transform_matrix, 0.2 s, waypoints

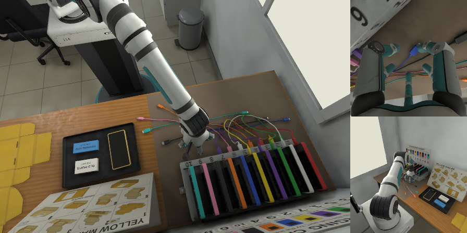R 629 399 858, -5 11 -99, -100 -6 4, 73, tips 0 -44 147, 42 -14 146, 26 36 146, -26 36 146, -42 -14 146. Base. Camera 822 288 1599, -38 6 -92, 19 98 -2
matrix: 0.057 -0.997 -0.047 0.629 -0.992 -0.062 0.112 0.399 -0.115 0.040 -0.993 0.858; gripper: 0.073; thumb: 0.000 -0.044 0.147; index: 0.042 -0.014 0.146; middle: 0.026 0.036 0.146; ring: -0.026 0.036 0.146; little: -0.042 -0.014 0.146
base: 0.000 0.000 0.000

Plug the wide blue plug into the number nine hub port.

matrix: 0.061 -0.997 -0.047 0.627 -0.991 -0.066 0.112 0.398 -0.115 0.039 -0.993 0.849; middle: 0.026 0.037 0.146; ring: -0.027 0.037 0.146; little: -0.043 -0.014 0.146
base: 0.000 0.000 0.001
